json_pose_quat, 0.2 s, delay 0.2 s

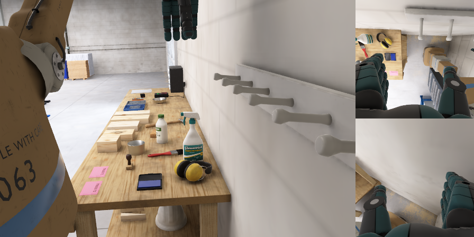R 388 -261 970, 73 47 -50, 48 -87 -13, 156, tips 0 -96 181, 43 93 184, 14 93 184, -14 93 184, -43 93 184. L 363 538 1547, 3 -2 -100, 4 -100 2, 156, tips 0 97 180, 43 -93 183, 14 -93 183, -14 -93 183, -43 -93 183. Camera 291 -394 1519, 4 97 -25, 100 -6 -4
{"right": {"position": [0.388, -0.261, 0.970], "rotation": [0.176, -0.846, -0.184, -0.468], "gripper": 0.156, "thumb": [0.000, -0.096, 0.181], "index": [0.043, 0.093, 0.184], "middle": [0.014, 0.093, 0.184], "ring": [-0.014, 0.093, 0.184], "little": [-0.043, 0.093, 0.184]}, "left": {"position": [0.363, 0.538, 1.547], "rotation": [0.008, 1.000, 0.021, 0.017], "gripper": 0.156, "thumb": [0.000, 0.097, 0.180], "index": [0.043, -0.093, 0.183], "middle": [0.014, -0.093, 0.183], "ring": [-0.014, -0.093, 0.183], "little": [-0.043, -0.093, 0.183]}}

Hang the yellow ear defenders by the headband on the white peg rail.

{"right": {"position": [0.388, -0.260, 0.970], "rotation": [0.176, -0.846, -0.184, -0.469]}, "left": {"position": [0.390, 0.604, 1.507], "rotation": [0.024, 0.993, 0.099, 0.065]}}
